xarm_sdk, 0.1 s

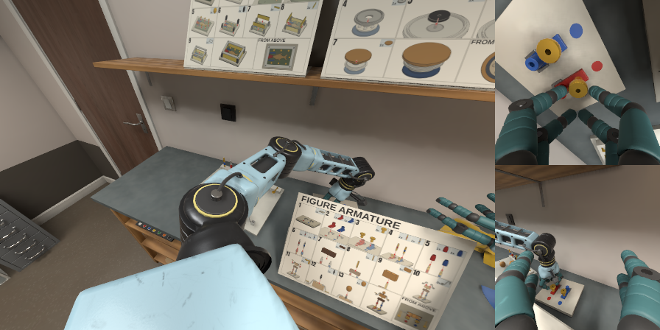R 643 164 337, 21 98 -8, 98 -21 0, 112, tips 19 -66 131, 19 66 131, -19 66 131, -19 -66 131. L 561 418 79, -4 18 -98, -93 -36 -3, 28, tips 19 22 130, 19 -22 131, -19 -9 130, -19 9 130. Base. Head 72 38. Camera 81 85 657, 23 75 -62, 95 -30 0
right.set_servo_cartesian([643.0, 163.7, 337.4, -176.8, -85.4, 74.8])
right.set_gripper_position(850)
right.move_thumb(18.6, -66.0, 131.1)
right.move_index(18.6, 65.9, 131.1)
right.move_middle(-18.6, 65.8, 131.2)
right.move_ring(-18.6, -65.9, 131.1)
left.set_servo_cartesian([561.5, 417.8, 79.0, -178.1, 10.6, -68.7])
left.set_gripper_position(212)
left.move_thumb(18.7, 22.4, 130.4)
left.move_index(18.6, -21.7, 130.7)
left.move_middle(-18.6, -9.0, 130.0)
left.move_ring(-18.6, 8.9, 130.0)
base.move(0.0, 0.0, 0.0)
head.move(72.4, 38.3)

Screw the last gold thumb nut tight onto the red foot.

right.set_servo_cartesian([642.9, 163.5, 337.3, -176.9, -85.3, 74.9])
right.move_thumb(18.6, -65.8, 131.2)
right.move_index(18.6, 65.7, 131.2)
right.move_middle(-18.6, 65.7, 131.2)
right.move_ring(-18.6, -65.7, 131.2)
left.set_servo_cartesian([552.7, 411.6, 81.8, -178.0, 10.8, -33.4])
left.set_gripper_position(305)
left.move_thumb(18.7, 27.6, 130.9)
left.move_index(18.6, -25.9, 130.7)
left.move_middle(-18.6, -23.6, 130.6)
left.move_ring(-18.6, 23.5, 130.7)
